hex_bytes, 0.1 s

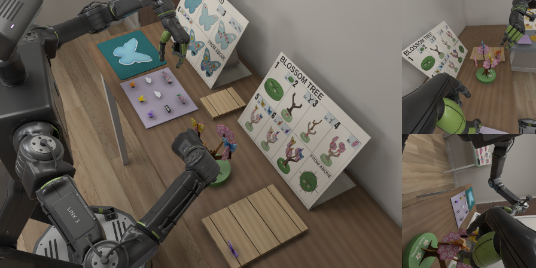R -21 940 738, 33 79 52, -74 -12 66, 19, tips 15 23 125, 15 71 125, 7 43 74, -10 40 66, -21 39 59. L -102 891 1077, -26 88 -39, -86 -3 50, 29, tips 15 -17 124, 15 -77 126, 6 -43 74, -10 -40 66, -21 -39 59. Base. Camera 1144, 0 76 65, 100 0 0

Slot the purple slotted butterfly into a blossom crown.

81979F7D28D88B488FCD4800800800800800800800800800800800800800800800800800800800800800B2F800800800800800800800800800800800800800800800800800800
